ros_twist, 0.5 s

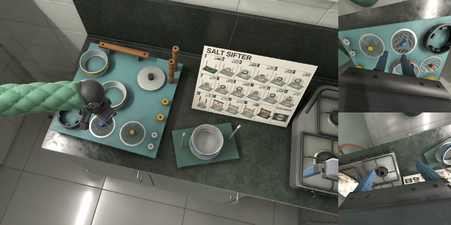R 548 -424 304, 0 0 -100, 0 100 0, 110. L 621 323 155, 0 1 -100, 37 93 1, 36. Camera 333 3 1088, 37 9 -93, 24 -97 0

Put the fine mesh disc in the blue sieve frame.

right_twist: {linear: {x: 0.001, y: 0.002, z: 0.000}, angular: {x: 0.00, y: 0.00, z: 0.00}}
right_gripper: {position: 0.110}
left_twist: {linear: {x: -0.001, y: 0.068, z: -0.097}, angular: {x: -0.01, y: 0.00, z: 0.00}}
left_gripper: {position: 0.036}
